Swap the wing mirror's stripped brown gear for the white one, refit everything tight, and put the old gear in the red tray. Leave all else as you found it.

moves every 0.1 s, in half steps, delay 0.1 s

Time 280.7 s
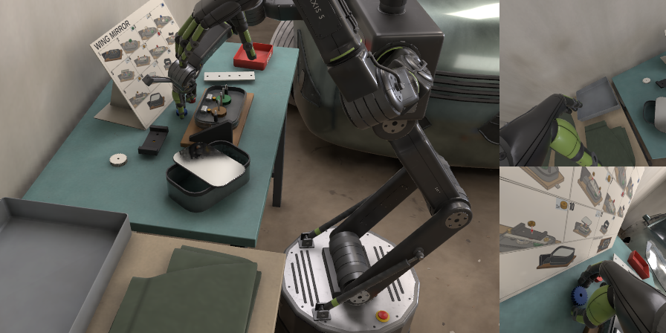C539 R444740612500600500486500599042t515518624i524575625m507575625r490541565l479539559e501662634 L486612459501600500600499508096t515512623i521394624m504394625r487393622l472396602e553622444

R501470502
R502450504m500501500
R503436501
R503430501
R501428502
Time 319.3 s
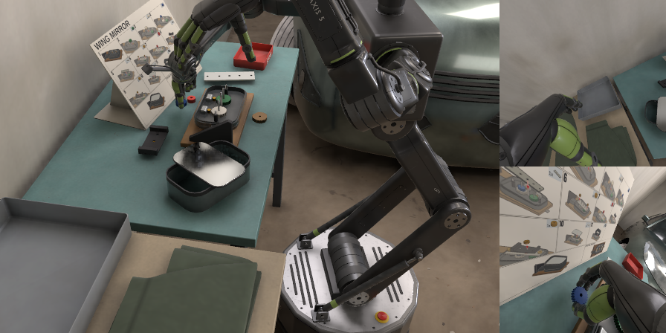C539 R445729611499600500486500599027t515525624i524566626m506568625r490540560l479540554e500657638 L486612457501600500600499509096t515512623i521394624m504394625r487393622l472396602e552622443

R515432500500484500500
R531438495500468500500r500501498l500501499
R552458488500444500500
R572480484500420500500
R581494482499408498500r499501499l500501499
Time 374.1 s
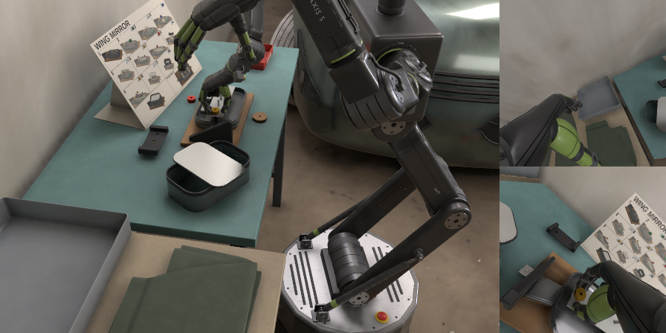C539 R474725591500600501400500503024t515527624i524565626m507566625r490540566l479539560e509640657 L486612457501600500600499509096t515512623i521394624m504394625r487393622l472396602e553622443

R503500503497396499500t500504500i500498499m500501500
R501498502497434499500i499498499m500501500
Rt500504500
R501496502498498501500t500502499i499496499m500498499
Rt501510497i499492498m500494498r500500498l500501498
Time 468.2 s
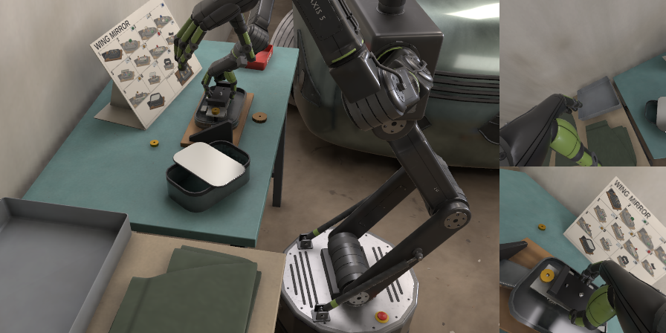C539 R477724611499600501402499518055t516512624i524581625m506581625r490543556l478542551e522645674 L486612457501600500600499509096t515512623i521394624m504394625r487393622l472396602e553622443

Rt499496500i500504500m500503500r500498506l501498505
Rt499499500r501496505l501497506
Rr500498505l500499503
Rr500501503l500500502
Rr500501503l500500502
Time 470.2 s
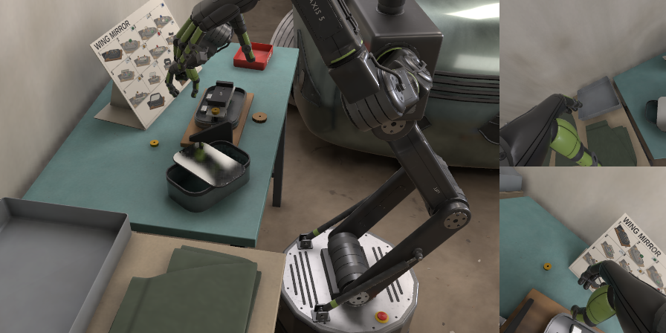C539 R449709586500600501402500518038t515520625i523573625m506572626r490540566l479539560e507638652 L486612457501600500600499509096t515512623i521394624m504394625r487393622l472396602e553622443

R422500432t500506499i500498500m500496499r500500499l500500499
R429508439t500501500i500501500m500499500r500501500l500501500
R445526454t501509499i499496500m500496499r500500499l500500499
R463546470498500501500t500500501i500499500m500502500r500500501l500500501
R481560487t500499500
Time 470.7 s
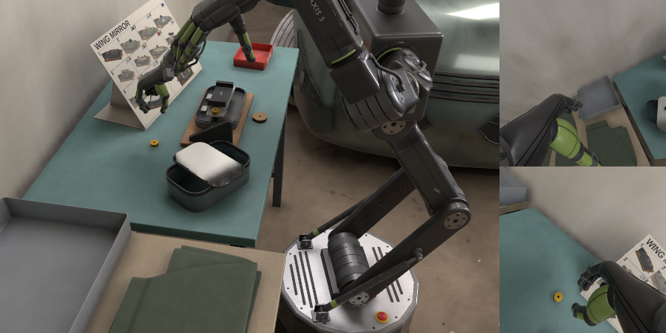C539 R431713570501600500402501518029t515525624i523571625m506568625r490540565l479539559e499643629 L486612457501600500600499509096t515512623i521394624m504394625r487393622l472396602e553622443

R493566499
R500562504t500499500
R502552504
R503538503
R503524501
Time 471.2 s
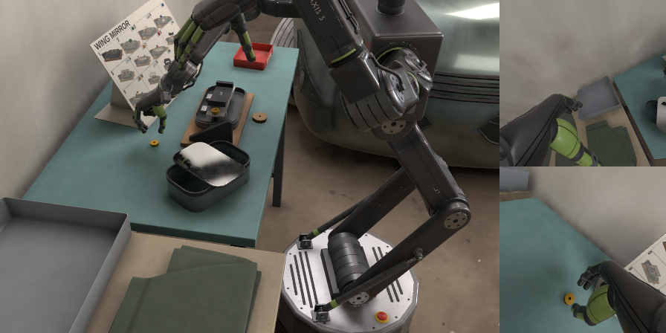C539 R429729569501600500402501518033t515523625i524571625m506571625r490540566l479539560e497653623 L486612457501600500600499509096t515512623i521394624m504394625r487393622l472396602e553622443

R503512501
hold
R502500504
R502498504
hold
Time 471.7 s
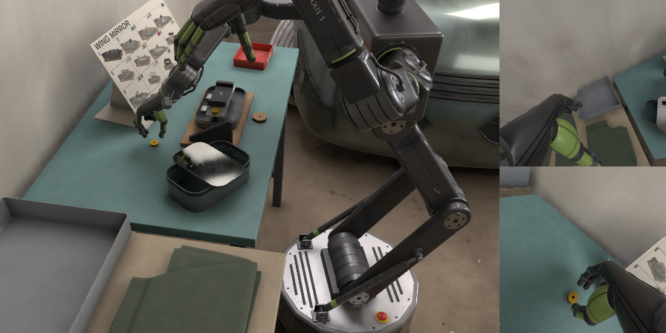C539 R429732569500600500402500518033t515523625i524571625m506571625r490540566l479539560e497656623 L486612457501600500600499509096t515512623i521394624m504394625r487393622l472396602e553622443

hold
R501508502
R502520504
R503528503
R502526504501500502500t500506500i500496500m500496500
R502522504
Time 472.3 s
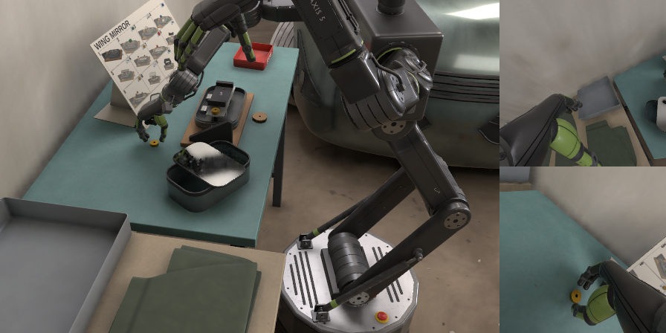C539 R429737569500600500402500518033t515523625i524570625m506571625r490540566l479539560e497658622 L486612457501600500600499509096t515512623i521394624m504394625r487393622l472396602e553622443

R502516504t500506500i500496500m500495500
Rt500505500i500496500m500495500
R503500501t500505500i500496500m500496500
Rt500500499i500498500m500495500
Rt500502499i500499500m501500500
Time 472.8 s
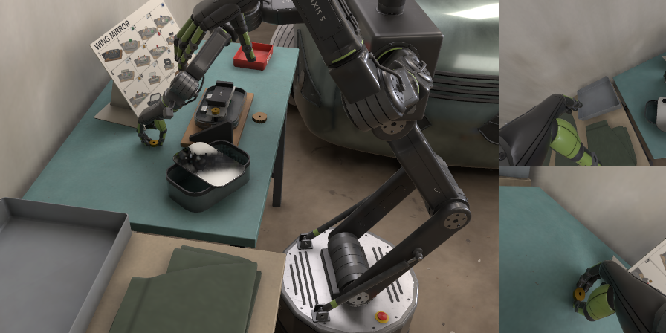C539 R429740569499600500402499517020t515530625i524565626m506564625r490540566l479539560e498660621 L486612457501600500600499509096t515512623i521394624m504394625r487393622l472396602e553622443

Rt501510497i499495499m500497499r500500499l500500499
Rt502519495i499492498m500494497r500500497l501500497
R502494504
R502478504i499491497m500493497r500500497l501501497
R501460502r500500497l501500497
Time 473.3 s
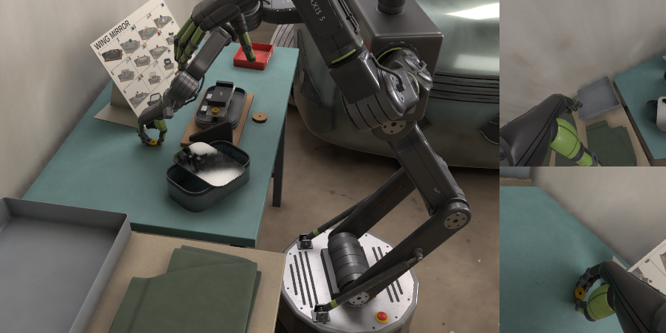C539 R429739569500600500402500518017t515532624i524565626m506563625r490540564l479539557e498660621 L486612457501600500600499509096t515512623i521394624m504394625r487393622l472396602e553622443

R503444501t502516495m499492497r500500497
R502432504t502517494i498491497r500500497l500500498
R503428503r500500497l500500498
R505428502t502518494i498490497l500500498
R512432512499496498500r500501497l500501498
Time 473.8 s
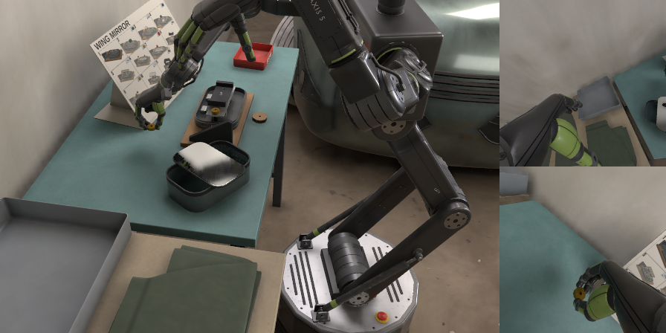C539 R429723569499600500402499518017t515532624i524565625m505563625r491540559l479539554e497652624 L486612457501600500600499509096t515512623i521394624m504394625r487393622l472396602e553622443

R524440524499492498500t502518494
R547458543500484500500i498489497m500492497l500501499
R568476560500478500500t502520493m500491496r499501499l500501499
R580490572499474498500t502521492i498488496m500490496
R584496577499472498500r499502499l500501499
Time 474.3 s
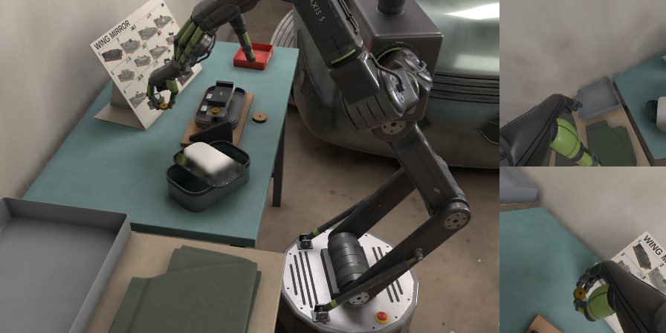C539 R440712579499600500400499504016t515533624i524565625m505563625r490541557l479541551e501642640 L486612457501600500600499509096t515512623i521394624m504394625r487393622l472396602e553622443

R586500576500472500500
R587500573499472498500e561496598
R585500574499474498500e570496594
R582500571499474498500
R574500564499476498500
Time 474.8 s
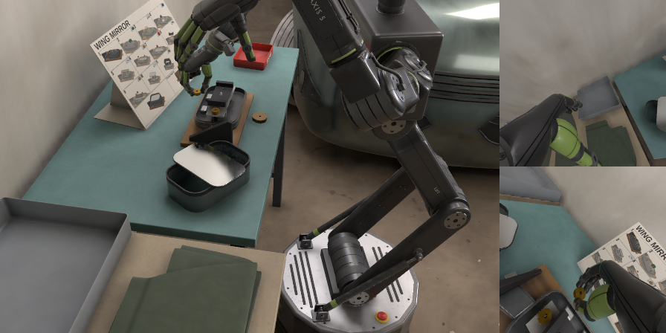C539 R463712599499600500402499479016t515533624i524565625m505563625r490542556l478542551e517640668 L486612457501600500600499509096t515512623i521394624m504394625r487393622l472396602e553622443

R564500555499480498500
R551506545500484500500
R537514534502488499500
R521518519501492497500
R510518509
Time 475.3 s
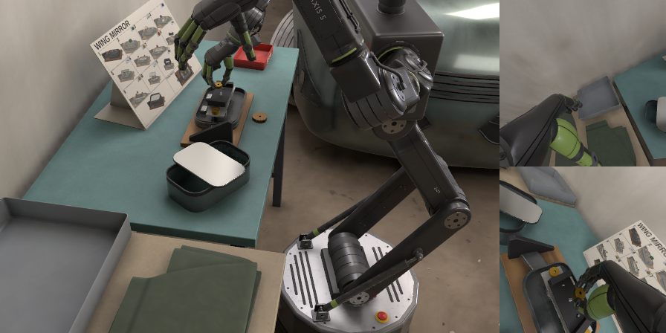C539 R476714611499600500407499464015t515533624i524565625m505563625r490542556l478542551e535644684 L486612458501600500600499509096t515512623i521394624m504394625r487393622l472396602e553622443

R503512503
R503504501
hold
hold
hold
hold
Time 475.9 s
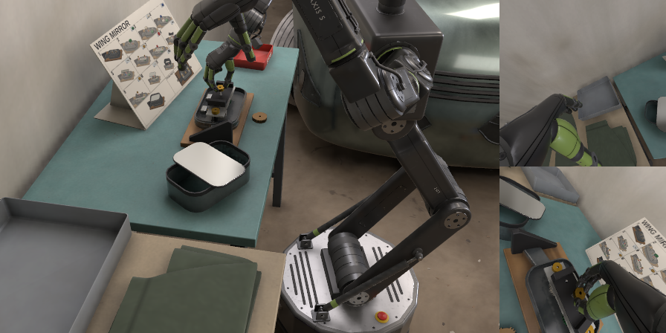C539 R477717612500600500407500463015t515533624i524565625m505563625r490542556l478542551e536645685 L486612458501600500600499509096t515512623i521394624m504394625r487393622l472396602e553622443

Rt501519493i497487496
R504498498
R505500498
R506502499
R503506501
R501508502
R503508501
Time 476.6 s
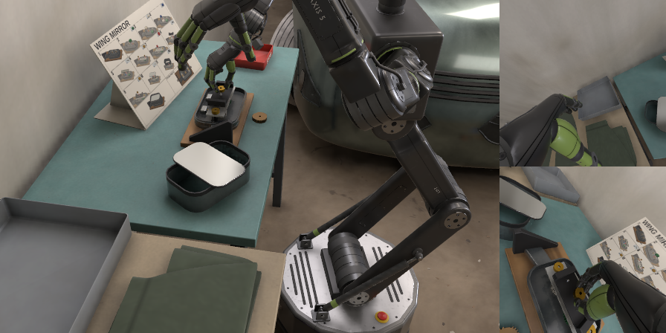C539 R478718611500600500407500463016t515533624i524565625m505563625r490542556l478542551e536645685 L486612458501600500600499509096t515512623i521394624m504394625r487393622l472396602e553622443

R503508501
R503508501
R503508501
R503508501
R503498501
